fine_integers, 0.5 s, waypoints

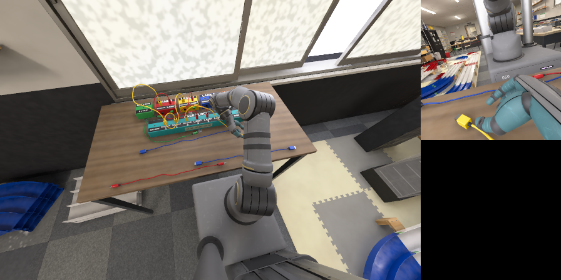R 364 -108 47, -36 -77 -53, -90 43 0, 15, tips 13 20 104, 13 59 105, 5 37 62. Base. Camera 7 144 625, 52 -11 -85, -21 -98 0
36398,-10793,4714,11810,-18612,6541,1503,1307,2026,10447,1255,5923,10542,509,3653,6218,0,0,0

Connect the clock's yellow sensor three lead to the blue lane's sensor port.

35225,-14106,2643,10708,-19854,5435,1019,1318,2182,10405,1315,5690,10500,499,3700,6197,12,-23,0
